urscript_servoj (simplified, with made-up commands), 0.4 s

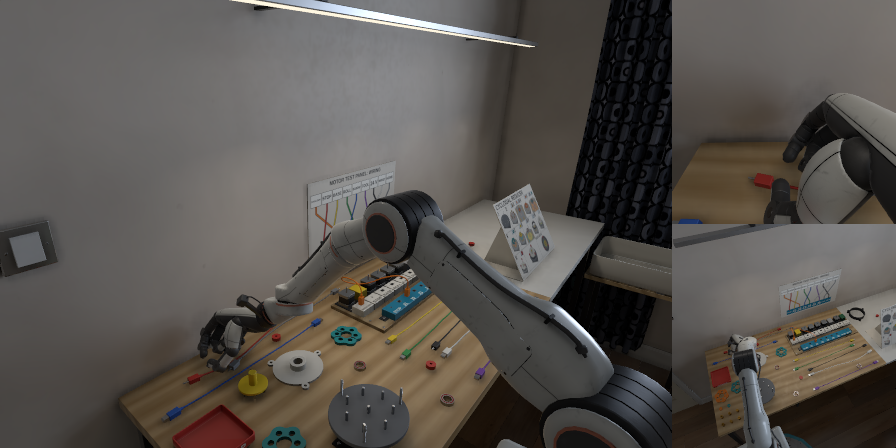R joints 13 58 78 -77 -33 123, 855 -10 38, 18 62 -76, 96 -29 0, 12, tips 24 43 155, 25 91 157, 9 62 106, -14 57 93, -31 55 84. Torso joints 536. Base. Camera 106 465 717, 56 -75 -35, -80 -60 1
servoj([0.2339, 1.0170, 1.3687, -1.3435, -0.5831, 2.1448])
rq_move(232)
set_thumb([0.024, 0.043, 0.155])
set_index([0.025, 0.091, 0.157])
set_middle([0.009, 0.062, 0.106])
set_ring([-0.014, 0.057, 0.093])
set_little([-0.031, 0.055, 0.084])
set_torso([0.536])
set_base([0.000, 0.000, 0.0000])

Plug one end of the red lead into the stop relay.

servoj([0.2021, 1.0469, 1.3315, -1.3598, -0.5684, 2.1553])
set_middle([0.009, 0.062, 0.105])
set_ring([-0.014, 0.057, 0.094])
set_little([-0.030, 0.055, 0.084])
set_base([0.000, 0.000, -0.0001])
